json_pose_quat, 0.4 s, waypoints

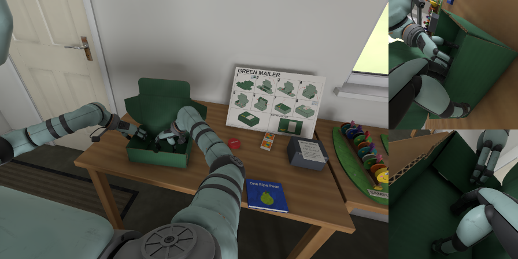R 609 -6 774, 0 1 -100, 6 100 1, 58, tips 13 3 104, 17 73 105, 4 73 104. L 600 121 809, 43 -4 -90, -19 97 -13, 41, tips 13 -15 105, 18 -69 105, 3 -67 105. Base. Camera 42 -263 1323, 79 19 -58, 26 -97 3
{"right": {"position": [0.609, -0.006, 0.774], "rotation": [0.000, 0.028, 1.000, 0.004], "gripper": 0.058, "thumb": [0.013, 0.003, 0.104], "index": [0.017, 0.073, 0.105], "middle": [0.004, 0.073, 0.104]}, "left": {"position": [0.600, 0.121, 0.809], "rotation": [0.214, -0.108, 0.970, -0.044], "gripper": 0.041, "thumb": [0.013, -0.015, 0.105], "index": [0.018, -0.069, 0.105], "middle": [0.003, -0.067, 0.105]}, "base": [0.000, 0.000, 0.000]}

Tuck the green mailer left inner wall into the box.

{"right": {"position": [0.609, -0.007, 0.761], "rotation": [0.000, 0.025, 1.000, 0.002], "gripper": 0.055, "thumb": [0.013, 0.006, 0.104], "index": [0.017, 0.074, 0.105], "middle": [0.004, 0.074, 0.105]}, "left": {"position": [0.610, 0.126, 0.790], "rotation": [0.278, -0.115, 0.952, -0.050], "gripper": 0.025, "thumb": [0.013, -0.026, 0.103], "index": [0.018, -0.062, 0.104], "middle": [0.003, -0.062, 0.105]}, "base": [0.000, 0.001, 0.001]}
